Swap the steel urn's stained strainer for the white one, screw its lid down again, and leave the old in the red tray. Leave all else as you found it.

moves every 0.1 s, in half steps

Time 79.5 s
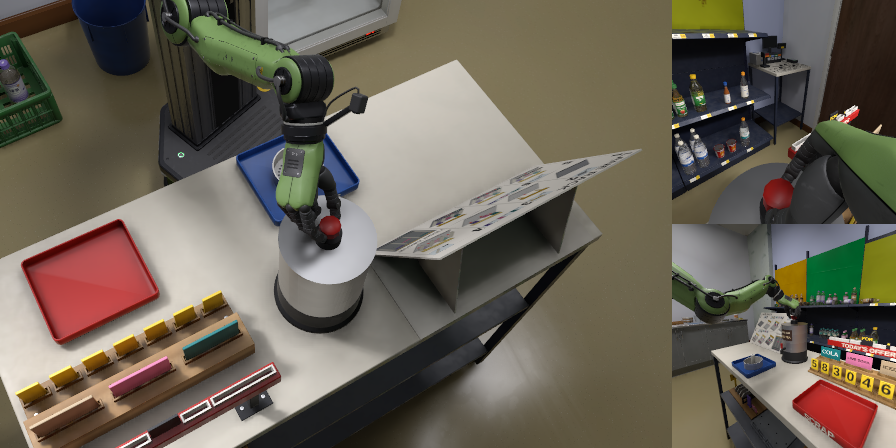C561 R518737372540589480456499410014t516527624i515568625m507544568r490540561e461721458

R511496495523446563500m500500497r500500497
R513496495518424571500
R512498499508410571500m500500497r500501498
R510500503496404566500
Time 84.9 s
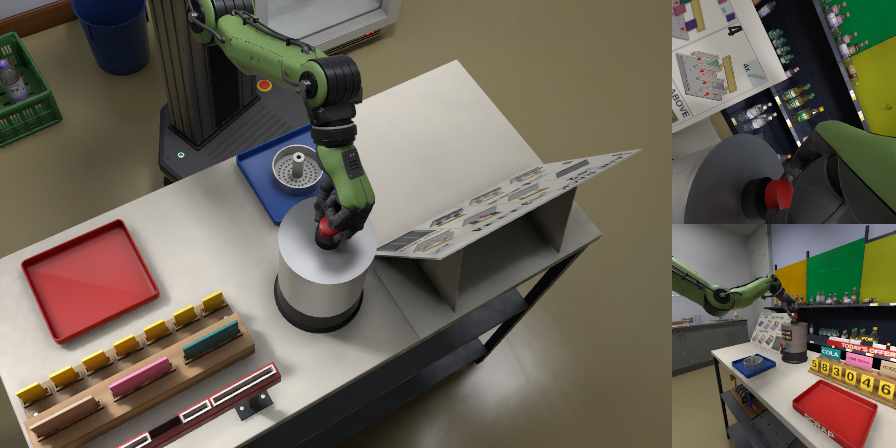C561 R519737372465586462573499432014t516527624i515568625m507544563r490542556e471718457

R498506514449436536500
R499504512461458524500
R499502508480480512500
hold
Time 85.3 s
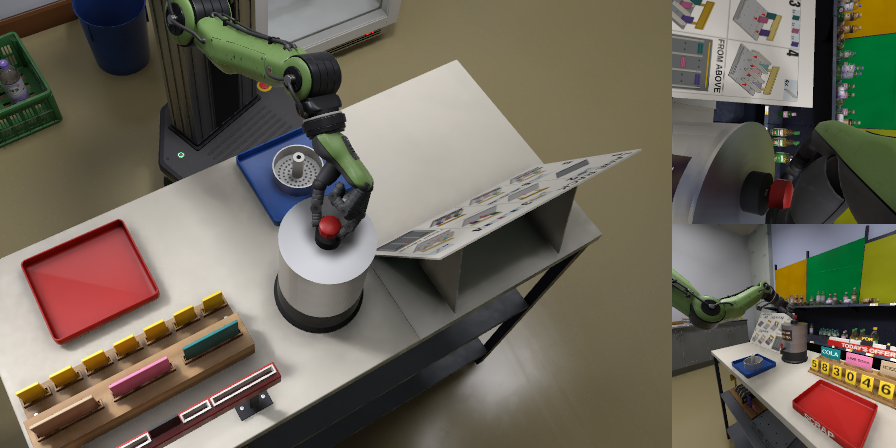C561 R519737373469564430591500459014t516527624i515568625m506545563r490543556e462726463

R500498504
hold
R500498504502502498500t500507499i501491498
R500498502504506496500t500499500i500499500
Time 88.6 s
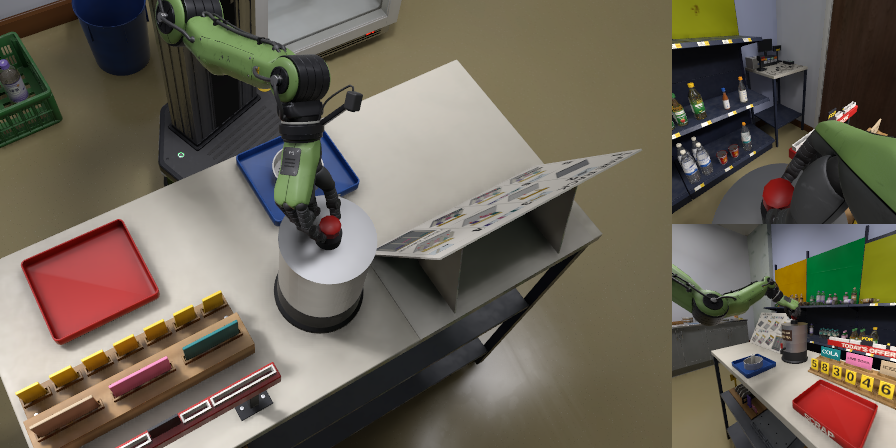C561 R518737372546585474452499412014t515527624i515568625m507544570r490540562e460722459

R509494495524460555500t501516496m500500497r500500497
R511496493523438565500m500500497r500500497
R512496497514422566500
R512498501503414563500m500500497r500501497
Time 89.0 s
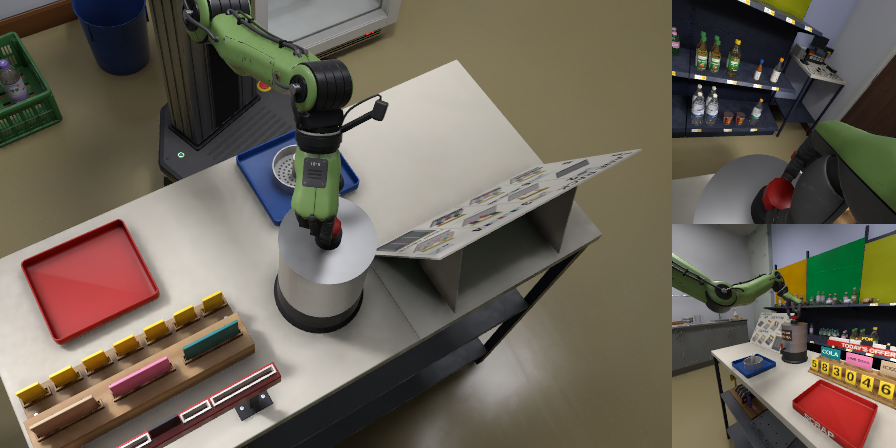C561 R518737372509600499491499400014t516527624i515568625m507544566r490541559e472712453

R510500503495418556500
R507500507491430545500
R505500507490452531500t500515496m500501498r500501499
R502500504494476515500
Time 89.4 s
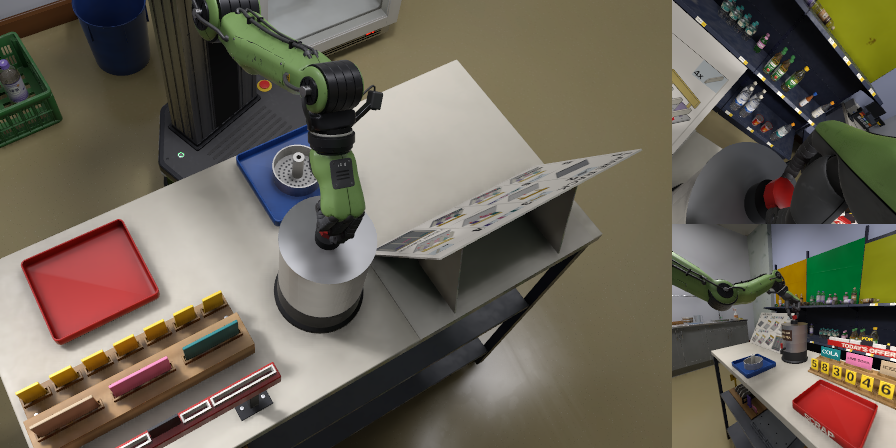C561 R519737372478597491540500408014t516528624i515568625m507544564r490542556e475712453

hold
hold
R500500502500504496500t500511497i502486497r500501500
R500500502503512492500t500504499i501495499r500501500
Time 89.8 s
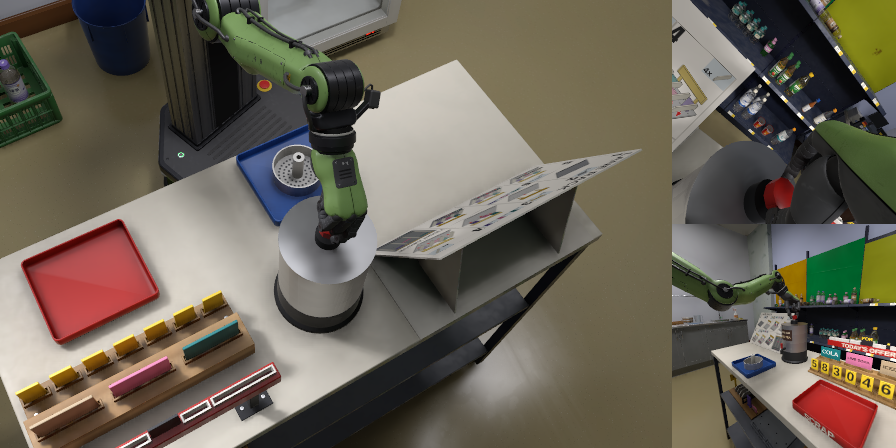C561 R519737372477597489542500409014t515527624i515568625m507545563r490543556e475712454

R496500502506528483500t500499500i500501500r500499500
R494500499509546471500t501498500i500502500r500499500
R492500499507566457500t501496500i500502500
R490500501504580446500t501496500i500502500
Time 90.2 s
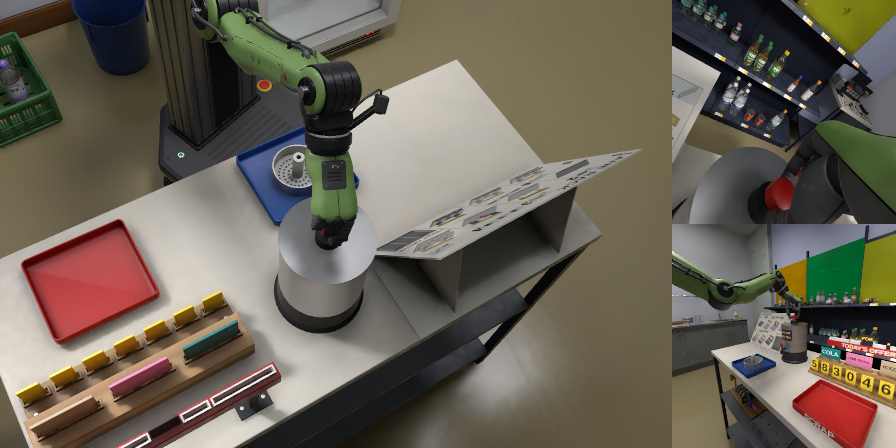C561 R519737372496600499511499401018t515525624i515572626m507545563r490542556e474711453

R488500503495584437500i500502500
R487502505486578432500
R489504507479560435500t500498500m500499502r500499502
R493504507478538445500m500499506r500499505
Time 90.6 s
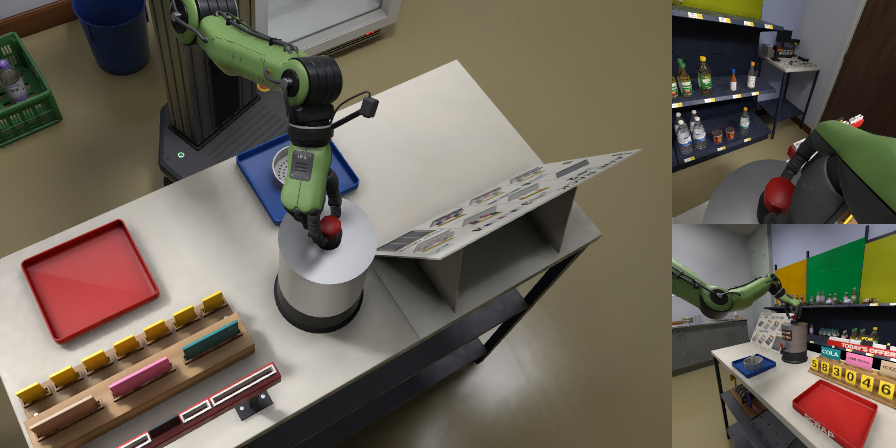C561 R518737373538591482458499409022t516522624i515574626m507544563r490542556e464720457

R496500504486520468500m500498507r500499507
R500500502495506487500t500499501m500499507r500499506
Rt499499501m499500505r500499505
R502502500500500500500m499501504
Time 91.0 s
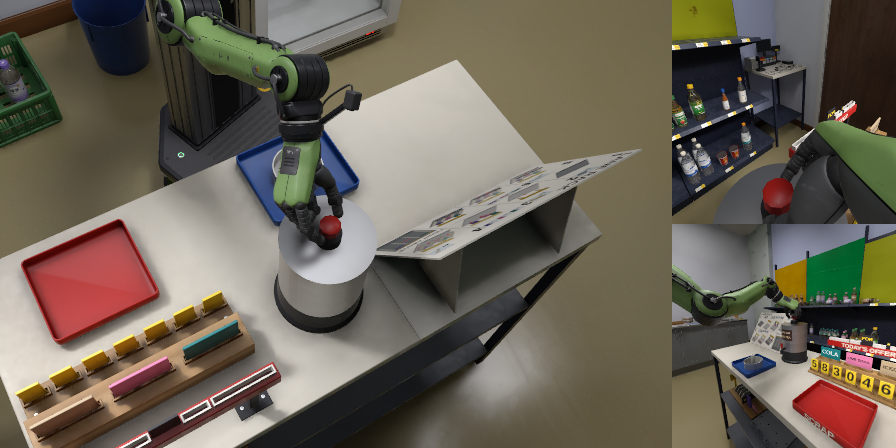C561 R518737373548583472450500413023t516520625i515574626m506543572r490540564e459723459

Rm500501502
Rt500505500i500495500
Rt500507500
Ri500494500
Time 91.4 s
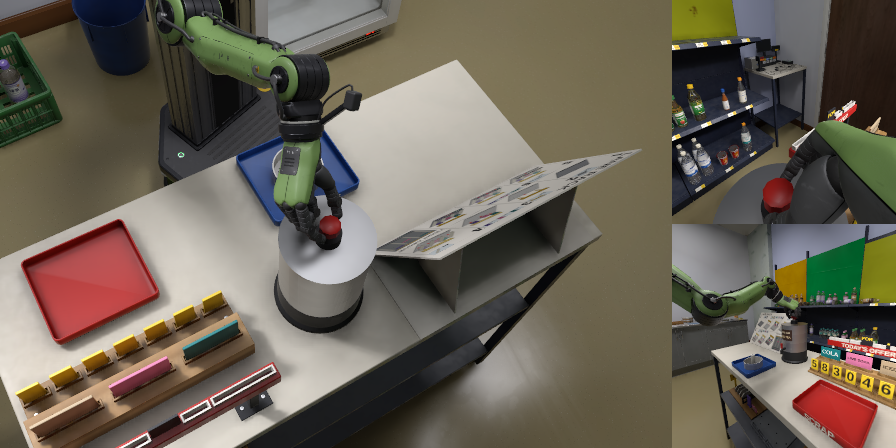C561 R518737373549583472450500413018t515524625i515571626m506543574r490540566e459723459

Rt500502499i500498499
Rt500506498i500493498m500500499
Rt501512497i501487497m500500497r500500497
R502498500502498504500t501517496i502483496
R504496498511486523500m500500497r500500497
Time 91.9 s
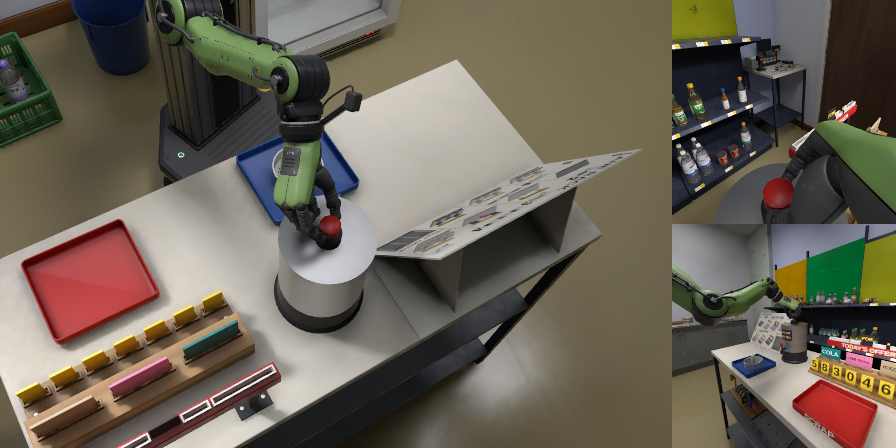C561 R518737372548584473451500413014t515527624i515568625m507544571r490540563e459722459

R507496495521470547500t502517495i503483495m500500497r500500497
R511496493521450561500m500500497
R511496495519432565500t501517495i502483495m500500497r500500497
R510498499509420563500
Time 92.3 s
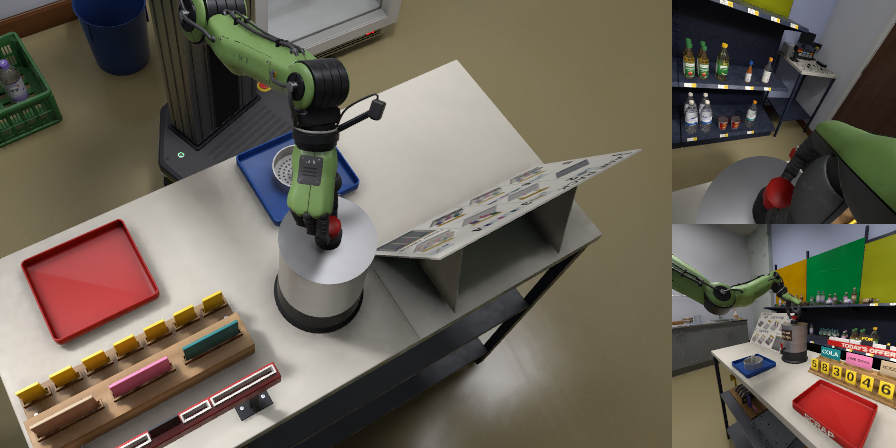C561 R518737372516599496482499402014t516527624i516568625m507544568r490540560e471714454

R510498501501414561500m500500497r500501497
R507500505494424550500
R507500505490440537500t499516495m500500497
R504498504493466521500m500501498r500501499
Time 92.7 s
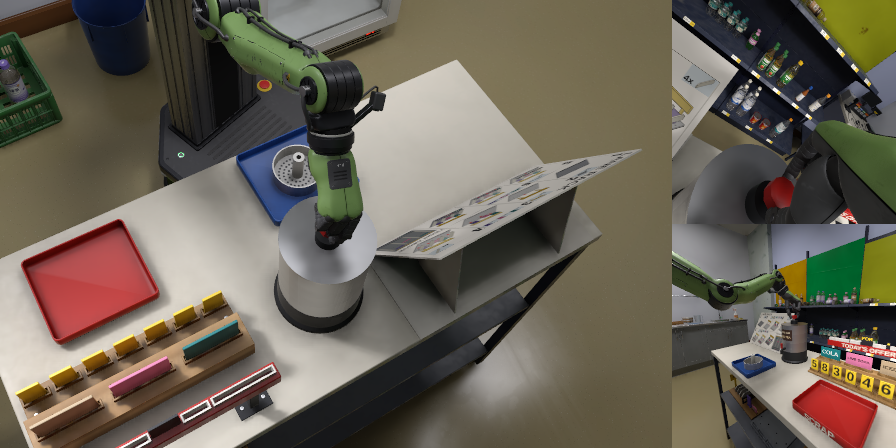C561 R519736372481598493536500407013t516528624i515569625m507544564r490541557e475711453

R500496502497486508500
R500494502
Rt500515496m500501499r500501499
hold
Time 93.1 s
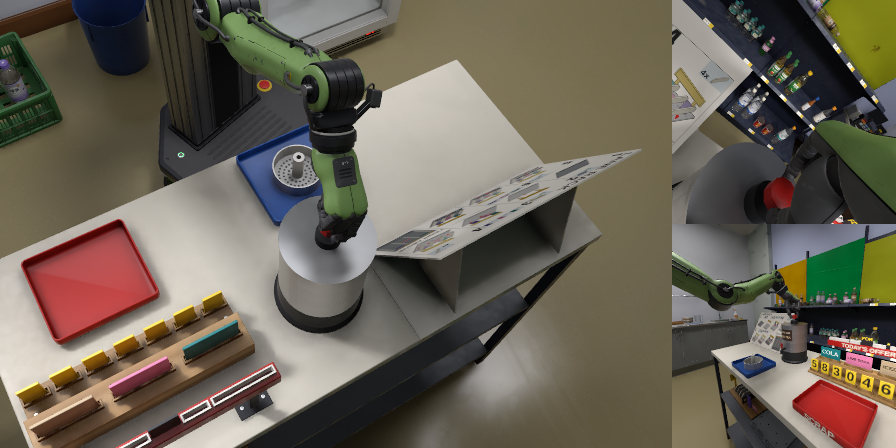C561 R519736372478597490541500409014t515528624i515569625m507545563r490542556e475712453

hold
R494498499503512494500t500517495i503481494
R494496499504522486500t500518495i503480494
R494496499504526484500
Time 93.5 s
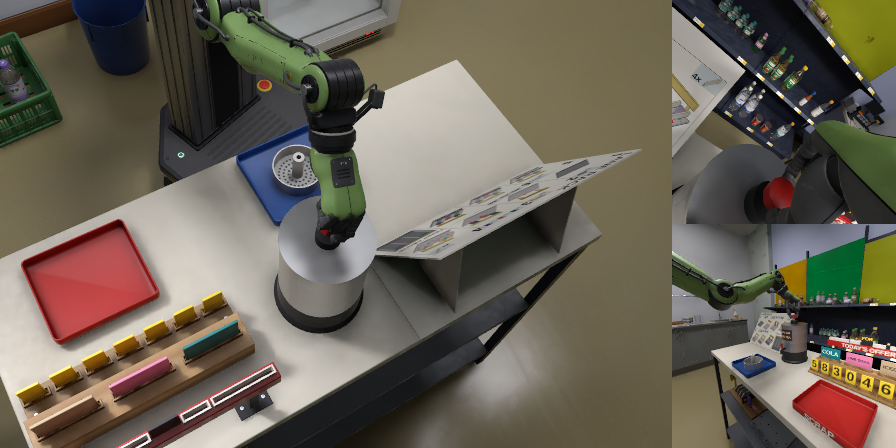C561 R519736372482598493534500406014t515528624i515568625m507545562r490543556e475711453

R492496501504528484500
R492498501504528482500
R494498501502526484500
R494498501502526484500
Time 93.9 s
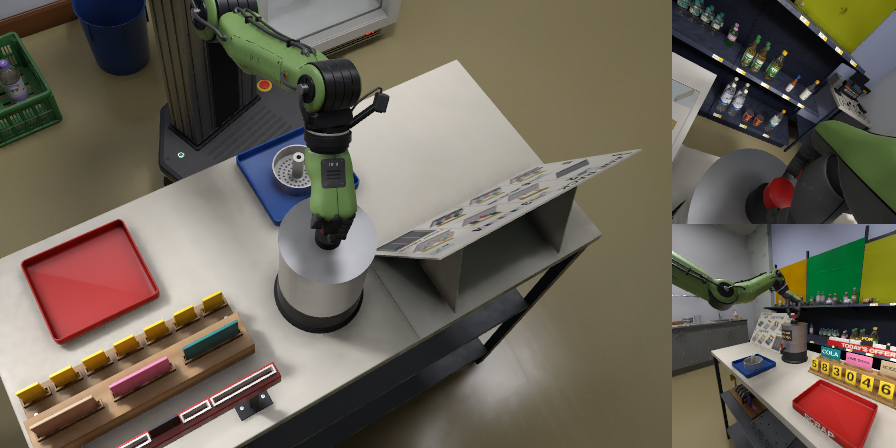C561 R519735372493600498516499401014t515528624i515568625m507545562r490543556e474711453

R494494501502524484500
R497474506499516490500
R507456513500504496500
R530462534500490500500
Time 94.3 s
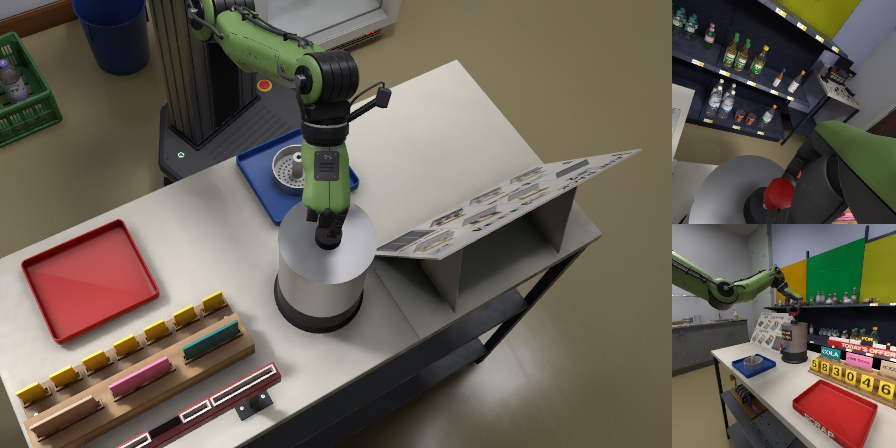C561 R519731373501600499504499400014t514527624i515568625m507545562r490543556e474710452

R554484557500480500500
R568512570500474500500
R570528575500472500500
R565544578500470500500
